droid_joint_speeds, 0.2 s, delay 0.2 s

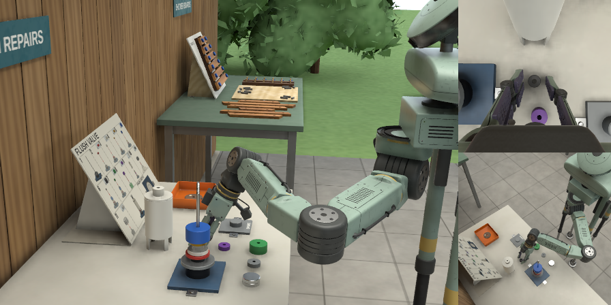R joints -62 84 86 127 -63 -85 -64, 722 -7 28, 45 0 -89, 0 -100 0, 42. Torso joints 604. Base. Camera 496 1372 691, 11 -95 -29, -99 -12 2

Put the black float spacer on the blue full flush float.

[0.00, 0.00, 0.01, 0.00, 0.01, 0.00, 0.00, 0.90, 0.000, 0.000, 0.000, 0.00]
